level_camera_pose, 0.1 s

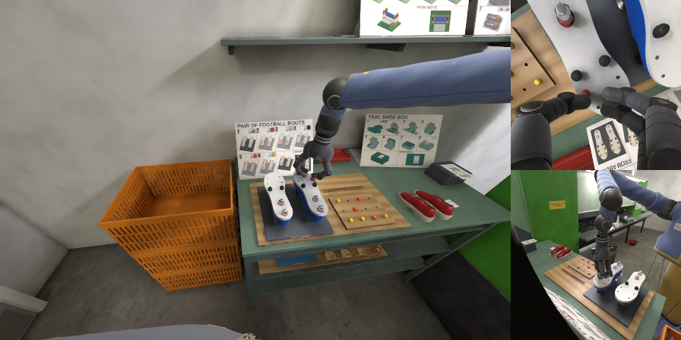R 235 498 564, -7 100 3, -91 -7 40, 15, tips 0 -19 157, 15 19 160, -15 18 160. Base. Camera 638, 0 64 77, 100 0 0
R559624391493600503409493540015t500500500i500500500m500500500 B500500500

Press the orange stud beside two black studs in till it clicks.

R564624389492600504409492540020t500495507
